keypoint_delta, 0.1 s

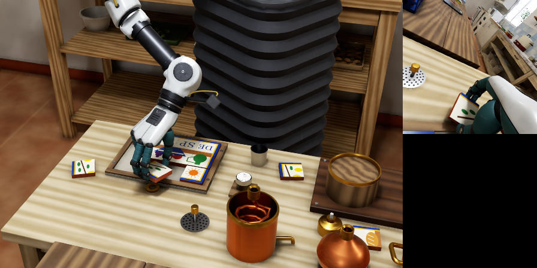R -110 758 994, -8 99 -10, -63 -13 -77, 50, tips 15 12 125, 23 78 126, 6 78 126, -10 43 56, -22 42 51. Base. Camera 1579, 0 56 83, 100 0 0

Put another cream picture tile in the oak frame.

R515504524484499487526501495t501512499i500494500m500494499r500500500l501500501 B500500500
